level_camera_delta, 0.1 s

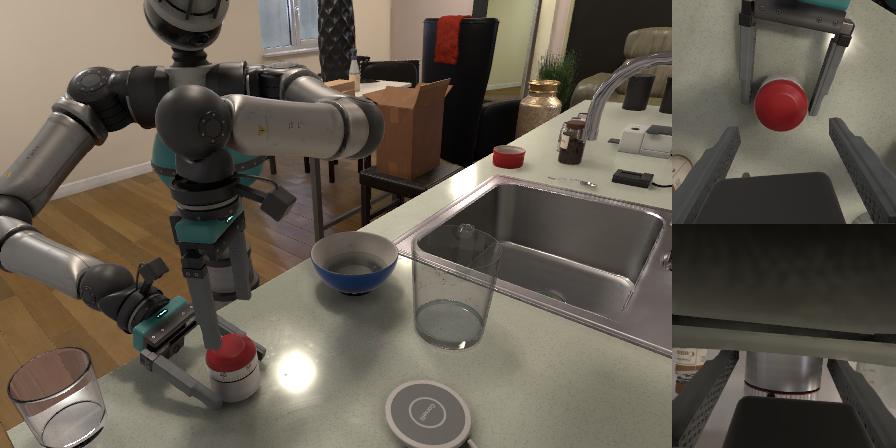R -146 416 410, 84 33 -42, 45 0 89, 80. L -141 320 412, -1 100 1, 19 -1 98, 80. Camera 437, -2 45 89, 100 4 0

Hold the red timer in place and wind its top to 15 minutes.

R501501499500500500500
